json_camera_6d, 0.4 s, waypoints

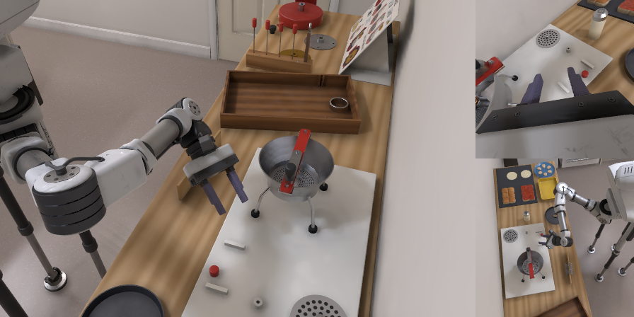R -13 98 912, 48 87 -9, -81 40 -43, 49. Base. Camera 1671, 0 -73 -69
{"arm": {"position": [-0.013, 0.098, 0.912], "rotation": [0.340, -0.284, -0.897, -0.806, 0.404, -0.433], "gripper": 0.049}, "base": [0.000, 0.000, 0.000]}

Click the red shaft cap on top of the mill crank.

{"arm": {"position": [-0.064, 0.210, 0.924], "rotation": [0.318, -0.246, -0.916, -0.847, 0.360, -0.391], "gripper": 0.049}, "base": [0.000, 0.000, 0.000]}
